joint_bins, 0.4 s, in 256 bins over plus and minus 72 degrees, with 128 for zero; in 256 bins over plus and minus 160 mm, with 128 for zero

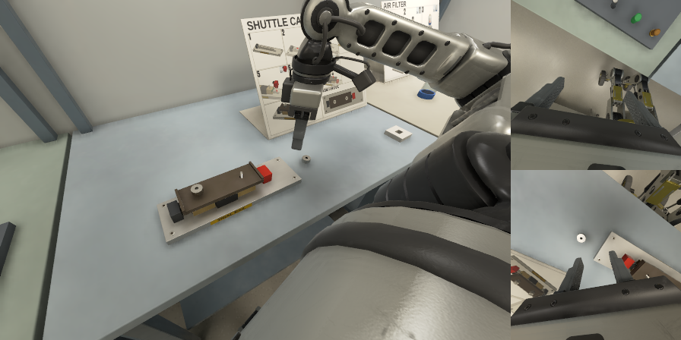R joints 105 93 -86 128 -78 105 8, 287 -370 95, 0 1 -100, -48 88 1, 48. L joints 126 86 -93 130 -66 113 -131, 271 330 155, 1 1 -100, 0 -100 -1, 110. Torso joints 349. Base. Head -44 45. Camera 99 -57 344, 51 -49 -71, -69 -72 0

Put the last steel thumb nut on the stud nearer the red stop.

123 138 126 125 121 124 90 111 128 128 128 128 128 128 128 255 128 128 128 128 128 128
